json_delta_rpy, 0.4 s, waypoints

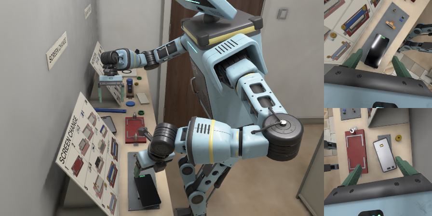R 499 -100 913, -2 44 -90, 99 11 3, 97. L 355 403 896, 15 -40 -90, -93 -36 1, 85. Base. Camera 437 1093 1518, -14 -87 -48, -99 13 6

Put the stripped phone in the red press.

{"right": {"position": {"x": 31.1, "y": 43.3, "z": -66.4}, "rotation": {"roll": -5.2, "pitch": 0.8, "yaw": 6.5}}, "left": {"position": {"x": 3.3, "y": 0.2, "z": -5.0}, "rotation": {"roll": 0.4, "pitch": 0.0, "yaw": -1.3}}, "base": {"forward": -0.1, "left": -0.1, "turn_left": 0.0}}
